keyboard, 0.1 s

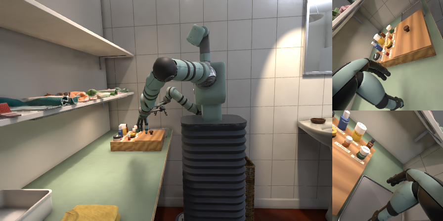R -52 251 1615, 1 100 0, -93 1 36, 81, tips 13 -10 103, 18 85 106, 4 88 105. L -136 261 1114, 0 100 0, 56 0 -83, 52, tips 12 -7 105, 18 -72 106, 3 -72 106. Base. Camera 438, -1 14 99, 100 4 0

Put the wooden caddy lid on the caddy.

R> d1 w5 index 0 1 0 middle 0 1 0
